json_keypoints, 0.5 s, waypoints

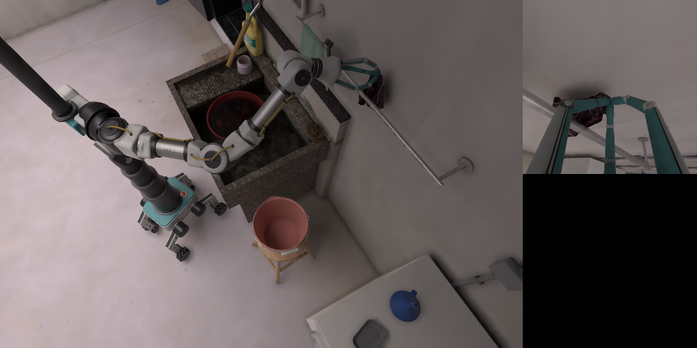R 667 -832 1427, 66 -67 -33, -50 -73 47, 1, tips 0 -6 199, 5 4 199, -6 4 198. Base. Camera -89 -1029 2230, 29 32 -90, 60 -79 -9
{"arm": {"points": [587.0, -751.9, 1466.5, 671.8, -824.8, 1421.6, 661.4, -839.9, 1431.5], "thumb": [0.0, -5.8, 198.5], "index": [5.4, 4.5, 199.5], "middle": [-6.4, 4.3, 198.4]}, "base": [0.0, 0.0, 0.000]}

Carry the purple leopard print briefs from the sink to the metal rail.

{"arm": {"points": [531.3, -724.8, 1454.0, 634.9, -771.6, 1393.4, 587.8, -839.5, 1438.0], "thumb": [0.0, 33.6, 177.6], "index": [-43.7, -24.8, 164.8], "middle": [40.4, -23.4, 166.5]}, "base": [0.1, -0.7, 0.000]}
